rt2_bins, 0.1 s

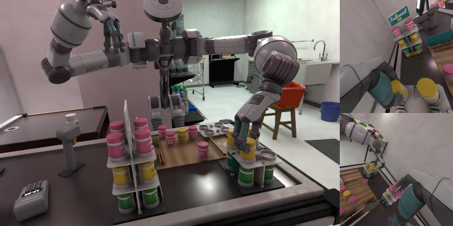R 599 -302 488, 0 0 -100, 91 41 0, 119, tips 21 -14 152, 30 130 154, 6 130 155. L 919 101 161, -1 0 -100, -42 91 0, 38, tips 21 -28 153, 30 -87 155, 6 -86 155. Camera 1427 -242 469, -93 17 -31, 20 98 -7

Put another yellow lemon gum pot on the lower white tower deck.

0 128 128 128 128 128 128 0 128 128 128 128 128 128 128 128 128 128 128 128 128 128 128 206 128 128 128 128 128 128 128 128 128
